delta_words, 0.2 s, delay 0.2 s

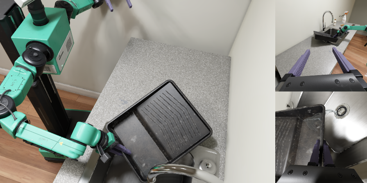R -36 848 383, 60 80 5, -74 58 -34, 10. L -71 531 946, 37 41 -83, -90 -4 -43, 80. Camera 1782, 1 77 64, 100 -1 0

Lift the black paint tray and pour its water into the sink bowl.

R right 5 down 6 tipaway 12 cw 3 tipright 3 close 5 L right 0 tipaway 0
